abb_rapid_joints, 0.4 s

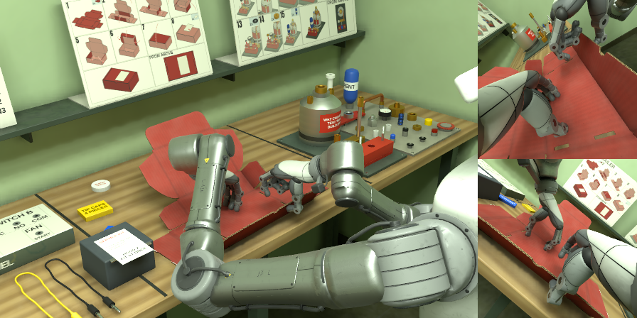R joints 37 18 -42 126 -1 -98 48, 600 -38 850, 34 6 -94, 93 16 34, 34, tips 14 14 123, 17 82 123, 7 47 81, -11 43 71. L joints 58 27 -32 88 75 -84 -26, 695 48 819, 1 0 -100, -18 98 0, 60, tips 12 -13 134, 24 -89 136, 6 -89 135, -11 -89 131. Torso joints 562. Base. Camera -261 893 1573, 66 -62 -43, -69 -72 -2
T_ROB_R: MoveAbsJ [37.3,17.7,-42.3,126.2,-1.3,-97.9,48.1], vmax, fine, tool0;
T_ROB_R: g_MoveTo 33.8;
T_ROB_R: Set_thumb [13.7,14.4,122.5];
T_ROB_R: Set_index [16.6,81.5,123.3];
T_ROB_R: Set_middle [6.5,47.3,80.7];
T_ROB_R: Set_ring [-10.5,43.3,71.3];
T_ROB_L: MoveAbsJ [57.6,27.5,-32.3,87.8,74.9,-83.9,-26.3], vmax, fine, tool0;
T_ROB_L: g_MoveTo 60.2;
T_ROB_L: Set_thumb [12.4,-12.9,134.0];
T_ROB_L: Set_index [24.1,-89.4,135.6];
T_ROB_L: Set_middle [6.2,-89.3,135.5];
T_ROB_L: Set_ring [-11.2,-89.0,131.3];
Set_torso [562.3];
Set_base [0.0,0.0,0.0];

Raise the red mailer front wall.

T_ROB_R: MoveAbsJ [44.7,15.4,-36.9,110.2,7.9,-98.1,47.6], vmax, fine, tool0;
T_ROB_R: g_MoveTo 16.8;
T_ROB_R: Set_thumb [15.9,26.1,121.3];
T_ROB_R: Set_index [16.5,81.2,123.3];
T_ROB_R: Set_ring [-10.5,43.3,71.2];
T_ROB_L: MoveAbsJ [57.5,27.0,-33.6,86.5,74.2,-84.2,-26.6], vmax, fine, tool0;
T_ROB_L: g_MoveTo 65.7;
T_ROB_L: Set_thumb [12.5,-11.4,134.1];
T_ROB_L: Set_index [24.4,-95.2,136.3];
T_ROB_L: Set_middle [6.6,-92.2,137.3];
T_ROB_L: Set_ring [-11.3,-89.3,131.2];
Set_torso [561.0];
Set_base [0.1,0.0,0.0];
